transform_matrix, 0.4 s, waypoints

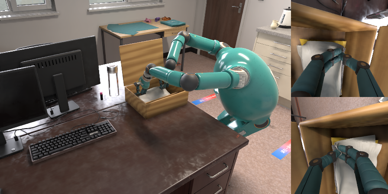R 523 11 67, 22 -42 -88, -59 66 -47, 0, tips 0 -5 145, 12 5 147, -12 4 147. L 673 137 71, 39 -28 -88, 58 -66 47, 0, tips 0 5 145, 12 -3 146, -12 -4 147. Base. Camera 462 1430 810, 11 -85 -51, -99 -13 1
right matrix: -0.774 -0.591 0.224 0.523 -0.625 0.659 -0.420 0.011 0.100 -0.465 -0.880 0.067; gripper: 0.000; thumb: 0.000 -0.005 0.145; index: 0.012 0.005 0.147; middle: -0.012 0.004 0.147
left matrix: 0.713 0.582 0.391 0.673 0.694 -0.665 -0.276 0.137 0.099 0.468 -0.878 0.071; gripper: 0.000; thumb: 0.000 0.005 0.145; index: 0.012 -0.003 0.146; middle: -0.012 -0.004 0.147
base: 0.000 0.000 0.000

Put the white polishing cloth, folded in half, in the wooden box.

right matrix: -0.775 -0.588 0.232 0.526 -0.624 0.654 -0.428 0.007 0.100 -0.476 -0.874 0.064; thumb: 0.000 0.010 0.137; index: 0.012 -0.009 0.140; middle: -0.012 -0.009 0.140
left matrix: 0.712 0.578 0.398 0.676 0.695 -0.661 -0.284 0.133 0.099 0.479 -0.872 0.067; thumb: 0.000 -0.010 0.137; index: 0.012 0.007 0.140; middle: -0.012 0.011 0.140
